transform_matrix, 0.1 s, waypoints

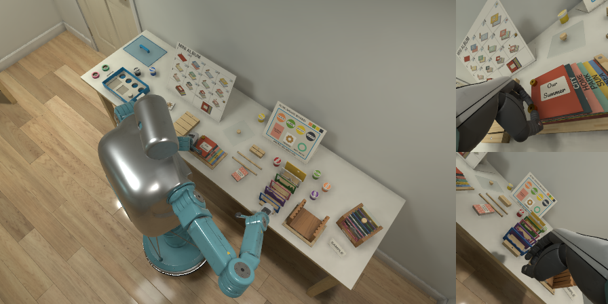R 329 -362 972, 0 0 -100, 95 30 0, 11, tips 15 33 125, 22 60 126, 4 60 125. L 305 198 830, -1 0 -100, -75 -66 0, 5, tips 18 -32 107, 18 -60 108, 6 -45 63. Base. Camera -90 -664 2438, 28 40 -87, 82 -57 1
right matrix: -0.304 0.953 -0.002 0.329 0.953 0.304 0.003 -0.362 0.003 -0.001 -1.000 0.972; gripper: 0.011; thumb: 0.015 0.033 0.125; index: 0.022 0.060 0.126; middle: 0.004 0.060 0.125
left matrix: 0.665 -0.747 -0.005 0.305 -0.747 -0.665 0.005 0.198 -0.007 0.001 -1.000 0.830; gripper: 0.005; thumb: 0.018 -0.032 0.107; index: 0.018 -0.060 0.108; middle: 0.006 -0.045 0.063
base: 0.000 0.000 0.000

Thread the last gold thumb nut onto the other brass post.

right matrix: -0.295 0.955 -0.007 0.328 0.955 0.295 0.000 -0.361 0.002 -0.006 -1.000 0.972; index: 0.021 0.060 0.125
left matrix: 0.303 -0.953 -0.001 0.307 -0.953 -0.303 -0.002 0.198 0.002 0.001 -1.000 0.830; gripper: 0.001; thumb: 0.018 -0.037 0.104; index: 0.019 -0.052 0.103; middle: 0.006 -0.045 0.064
